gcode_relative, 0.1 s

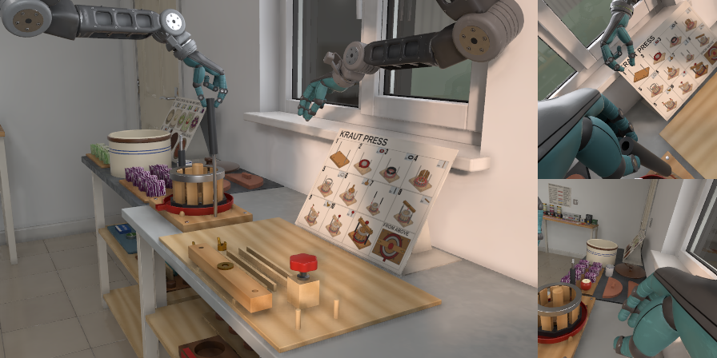R 399 -67 312, -3 45 -89, 87 45 20, 20, tips 15 29 124, 23 64 125, 6 64 126, -10 40 66. L 347 184 344, 1 1 -100, -42 91 0, 13, tips 15 -32 124, 24 -61 126, 6 -59 125, -10 -43 56. Base. Camera -1045 -234 466, 96 18 -22, 18 -98 0

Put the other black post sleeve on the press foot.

T2 G91 G1 X0.4 Y0.0 Z-1.9 A0.0 B0.0 C0.0 S0.3
